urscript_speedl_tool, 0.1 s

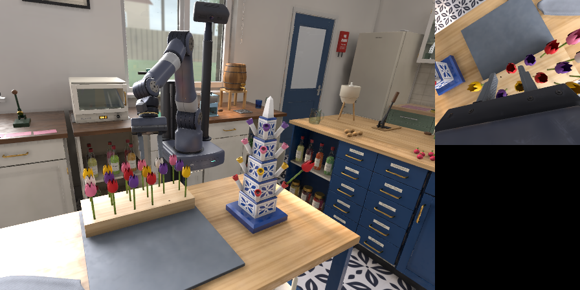R -196 322 773, 17 87 -47, -95 1 -32, 45. Base. Camera 553, 2 34 94, 100 -5 0

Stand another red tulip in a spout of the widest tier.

speedl(in_tool([-0.002, 0.014, 0.096, -0.02, -0.01, 0.04]), a=5)
rq_move(151)
set_base([0.000, 0.000, 0.00])
